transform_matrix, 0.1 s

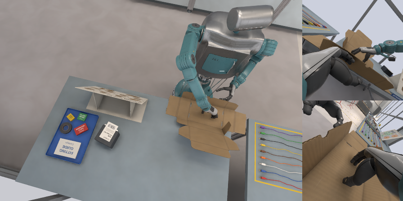R 481 7 879, 1 -3 -100, 10 99 -2, 56, tips 15 12 125, 21 83 126, 4 83 126. L 323 64 915, 39 -91 -14, -92 -39 -1, 57, tips 15 -12 124, 21 -82 125, 4 -86 125. Base. Camera 979 -336 2056, -39 -7 -92, -24 97 3
right matrix: -0.995 0.101 0.010 0.481 0.101 0.995 -0.026 0.007 -0.013 -0.025 -1.000 0.879; gripper: 0.056; thumb: 0.015 0.012 0.125; index: 0.021 0.083 0.126; middle: 0.004 0.083 0.126
left matrix: 0.050 -0.920 0.388 0.323 -0.136 -0.392 -0.910 0.064 0.989 -0.008 -0.145 0.915; gripper: 0.057; thumb: 0.015 -0.012 0.124; index: 0.021 -0.082 0.125; middle: 0.004 -0.086 0.125
base: 0.000 0.000 0.000

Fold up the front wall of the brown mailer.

right matrix: -0.996 0.095 -0.003 0.477 0.095 0.994 -0.053 0.004 -0.003 -0.053 -0.999 0.868; gripper: 0.058; thumb: 0.014 0.012 0.125; index: 0.022 0.087 0.126; middle: 0.005 0.081 0.127
left matrix: 0.047 -0.923 0.381 0.317 -0.117 -0.384 -0.916 0.065 0.992 -0.002 -0.126 0.911; gripper: 0.055; middle: 0.004 -0.082 0.125
